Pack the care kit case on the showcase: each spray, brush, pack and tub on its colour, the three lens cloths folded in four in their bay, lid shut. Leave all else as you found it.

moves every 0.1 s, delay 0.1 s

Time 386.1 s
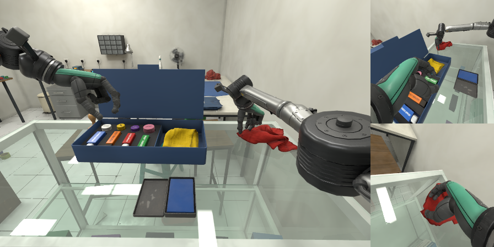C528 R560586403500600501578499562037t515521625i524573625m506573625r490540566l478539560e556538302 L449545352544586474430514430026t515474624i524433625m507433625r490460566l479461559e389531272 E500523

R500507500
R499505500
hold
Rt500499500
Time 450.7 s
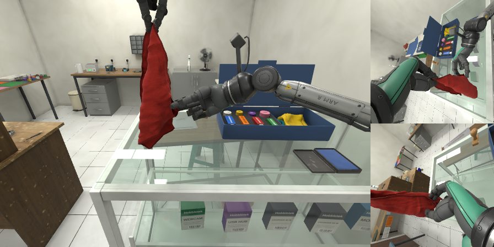C528 R493541354406526479491543590031t515524624i524570625m506570625r490540566l479540559e603537285 L482496360489598514424500436000t515460625i524451625m506451625r490457556l478459551e430497284 E500523

Rt500505500i500495500m500495500
Rt500504500i500495500m500495500
Rt500504500i500495500m500495500
Rt500504500i500494500m500495500
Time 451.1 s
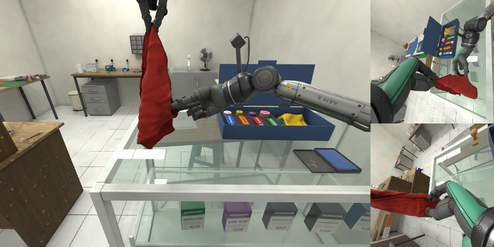C528 R493541354406526479491543590017t515530624i524563626m506562625r490540566l479540559e603537285 L482496360489598514424500436000t515460625i524451625m506451625r490457556l478459551e430497284 E500523

Rt500504500i500494500m500495500
Rt500504500i500494500m500495500
Rt500504500i500494500m500495500
Rt499504500i500494500m500494500
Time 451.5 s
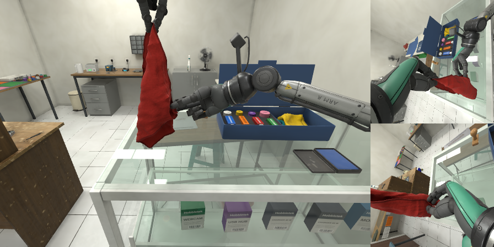C528 R493541354406526479491543590007t516534624i524556626m506557626r490540566l479540559e603537285 L482496360489598514424500436000t515460625i524451625m506451625r490457556l478459551e430497284 E500523

Rt499505500i500494500m500494500
Rt500505500i500494499m500494500
Rt500505500i499494499m500494500
Rt500506500
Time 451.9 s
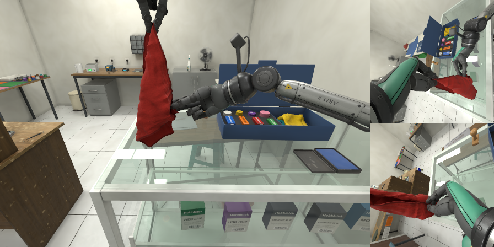C528 R493541354406526479491542590000t515538625i524550626m506551626r490540566l479540559e603537285 L482496360489598514424500436000t515460625i524451625m506451625r490457556l478459551e430497284 E500523

Rt500508499m500496499
Rt501506498m500496498
Rt501512496i499495498m499493496r500500498l500500499
Rt502516494i498493497m498491495r500500497l500500497
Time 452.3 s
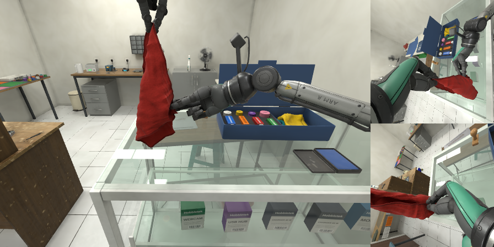C528 R493541354406526479491542590000t515538626i524547625m507550627r490540565l479540559e603537285 L482496360489598514424500436000t515460625i524451625m506451625r490457556l478459551e430497284 E500523

Rt502518494i498493497m498490495
Rr500500497
Rr500500497l501501498
Rl501501498
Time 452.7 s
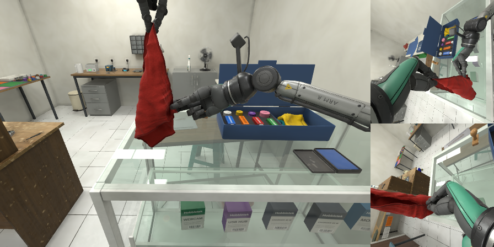C528 R493541354406526479491542590000t514539625i524546624m505547626r490540562l479540556e603537285 L482496360489598514424500436000t515460625i524451625m506451625r490457556l478459551e430497284 E500523

Rr500500497l500501498
Rl500500498
Rr500501497l500500498
Rr500501497l500501498
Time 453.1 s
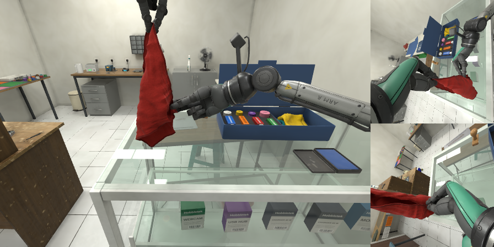C528 R493541354406526479491542590000t514539625i524546624m505547626r490540559l479541553e603537285 L482496360489598514424500436000t515460625i524451625m506451625r490457556l478459551e430497284 E500523

Rl500501498
Rr500501498
hold
Rr500501499
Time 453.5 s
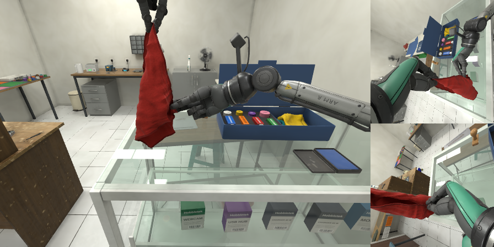C528 R493541354406526479491542590000t514539625i524546624m505547626r490542556l478542551e603537285 L482496360489598514424500436000t515460625i524451625m506451625r490457556l478459551e430497284 E500523

Rr499502499
hold
hold
hold
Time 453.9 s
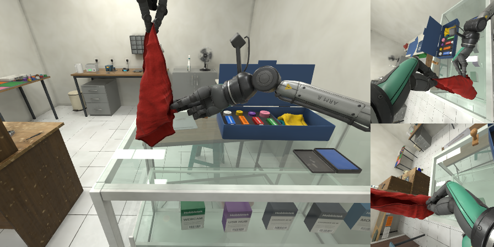C528 R493541354406526479491542590000t514539625i524546624m505547626r490543556l478542551e603537285 L482496360489598514424500436000t515460625i524451625m506451625r490457556l478459551e430497284 E500523

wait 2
R500499500500500499500 L499500500
R501499501 L499501501499499500500
R502499502501500498500 L498501502499498499500
R503498503502500497500 L497501502499497498500
R504497503502499496500 L495501503499496498500
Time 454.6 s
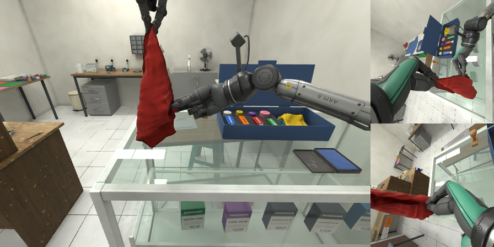C528 R494540355406529479492541591000t514539625i524546624m505547626r490543556l478542551e602536286 L481496360490599513425501433000t515460625i524451625m506451625r490457556l478459551e430498284 E500523

R504497504502499495500 L494502504499496498500
R505496505503499495500 L494503505499495497500
R506496506503499494500 L493504506499494496500
R507495507503499493500 L492504506498493496500
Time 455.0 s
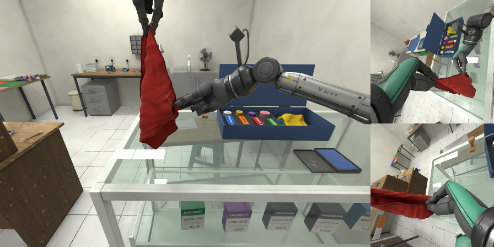C528 R496539357409536479494539592000t514539625i524546624m505546626r490543556l478542551e601534286 L478498363493599510431503428000t515460625i524451625m506451625r490457556l478459551e428499284 E500523

R507494508504499492500 L492505507498493496500
R507494508504499492500 L492505508498493496500
R507494508504499492500 L491506508498492495500
R507493509504499491500 L491506508498491495500
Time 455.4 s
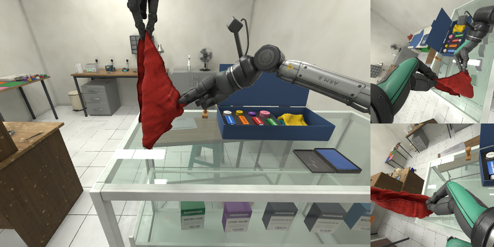C528 R499537361414548480497534594000t515539625i524546624m505546625r490543556l478542551e599531288 L475500366499600507439505421000t515460625i524451625m506451625r490457556l478459551e426500285 E500523

R507492509505499490500 L491507508497491495500
R507491510505499490500 L491508508497491495500
R507492510505499490500 L491508509498491495500
R506491510505499490500 L491508509498491495500
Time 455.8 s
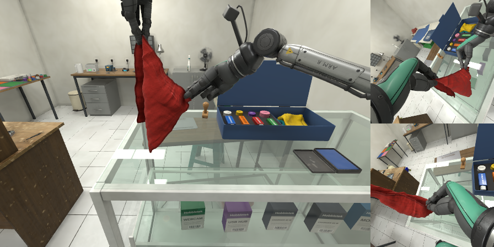C528 R503535365422561482499527596000t514539625i524546624m505546625r490543556l478542551e595526289 L471503369505600503451506413000t515460625i524450625m506451625r490457556l478459551e423503285 E500523

R506491510505499490500 L492509508497491494500
R506490510505499490500 L492510509497490494500
R506490510505499490500 L492510509497490495500
R506490510505499490500 L492509508498491495500
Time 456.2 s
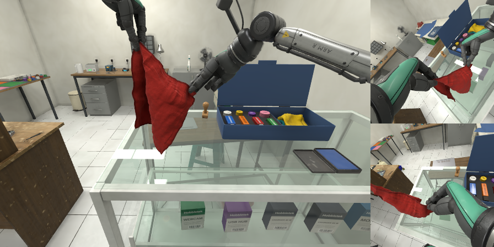C528 R505532369431571486501521598000t514539625i524546624m505546625r490543556l478542551e591522291 L469507372512599501462505408000t515460625i524450625m506451625r490457556l478459551e421505286 E500523

R505490510505498490500 L493509508498491495500
R504490510505498490500 L493510508498491495500
R504490510505499490500 L494510508497491495500
R503491509504499491500 L495510508497491495500
